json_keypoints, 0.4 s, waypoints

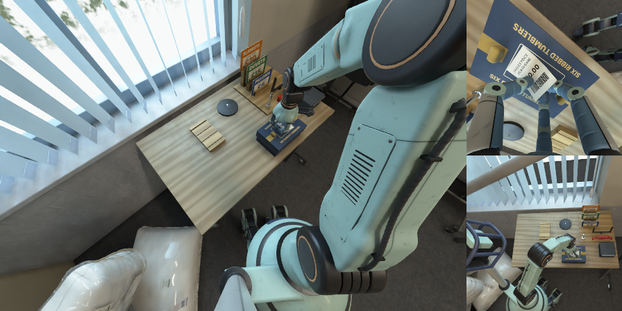R 425 -32 109, 0 -6 -100, -68 73 -4, 16, tips 0 -28 147, 8 5 147, -9 5 147. Base. Camera 35 206 690, 42 -3 -91, -7 -100 0
{"arm": {"points": [424.7, -25.6, 229.2, 436.9, -45.4, 110.1, 412.4, -19.3, 108.7], "thumb": [0.0, -28.2, 146.5], "index": [8.0, 5.2, 146.7], "middle": [-8.9, 4.8, 146.6]}, "base": [0.0, 0.0, 0.000]}

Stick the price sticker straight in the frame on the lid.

{"arm": {"points": [395.4, 11.8, 213.1, 434.2, -50.2, 116.3, 416.2, -24.7, 99.3], "thumb": [0.0, -28.3, 146.5], "index": [7.8, 5.6, 146.8], "middle": [-8.2, 4.5, 146.4]}, "base": [0.1, 0.0, 0.000]}
